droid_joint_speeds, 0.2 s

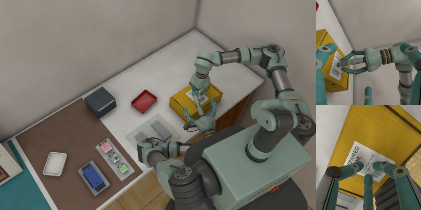R joints 88 32 -94 102 -126 103 26, 492 -138 103, 1 0 -100, -98 -22 -1, 22, tips 0 -20 147, 16 9 147, -17 10 147. L joints 48 6 -103 136 5 -145 -33, 391 -61 207, 97 -24 5, 3 33 94, 133, tips 0 75 146, 65 -37 146, -65 -37 147. Torso joints 407. Base. Camera -135 411 1195, 50 -26 -83, -45 -89 0

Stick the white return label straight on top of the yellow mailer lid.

[-0.08, -0.01, -0.02, -0.03, -0.04, -0.07, 0.02, 0.86, 0.000, 0.000, 0.000, 0.000, 0.000, 0.000, 0.000, 0.000, 0.000, 0.00, 0.00, 0.00, 0.00, 0.00, 0.01, 0.00, 0.06, 0.000, 0.000, 0.000, 0.000, 0.000, 0.000, 0.000, 0.000, 0.000, 0.000, 0.000, 0.000, 0.00]
